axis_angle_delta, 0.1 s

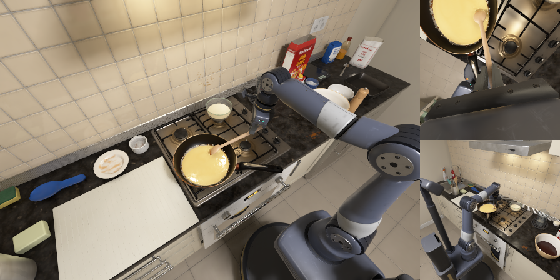R 499 108 244, 8 11 -99, 78 -62 0, 12. Base. Camera 137 483 792, 56 -29 -78, -47 -88 -1

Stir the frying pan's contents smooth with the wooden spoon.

position: -2.5 -1.0 0.1; rotation: -0.79 0.60 -0.14 0.2; gripper: 0.0
base: 0.0 0.0 0.0
